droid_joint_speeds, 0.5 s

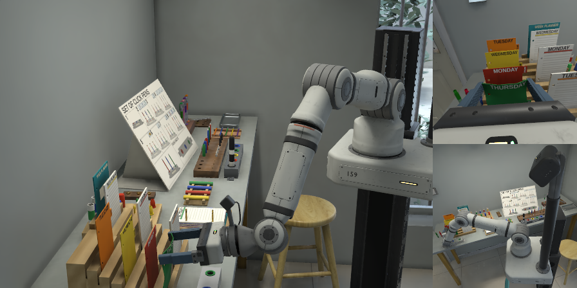R joints 8 69 75 72 -66 -34, 762 -296 914, 34 -93 -17, -94 -34 0, 94. Torso joints 554. Base. Camera 1723 303 1531, -85 -43 -32, -45 89 0

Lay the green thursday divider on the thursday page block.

[0.00, -0.04, 0.03, 0.00, 0.00, -0.01, 0.15, 0.000, 0.000, 0.000, 0.000]
